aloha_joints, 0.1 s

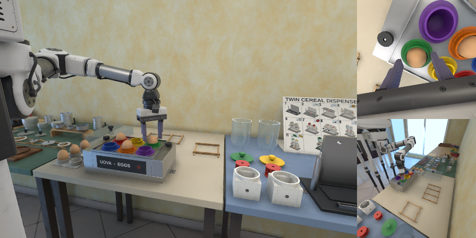R joints -35 104 96 119 80 78 53, 633 -173 124, 0 0 -100, -71 71 -1, 57. Torso joints 649. Base. Camera -29 -446 370, 94 23 -23, 24 -97 1
[-0.615, 1.814, 1.668, 2.071, 1.404, 1.367, 0.929, 0.52, 0.649, 0.000, 0.000, 0.000]

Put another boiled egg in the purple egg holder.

[-0.647, 1.844, 1.613, 2.074, 1.353, 1.400, 0.970, 0.52, 0.649, 0.000, 0.000, 0.000]
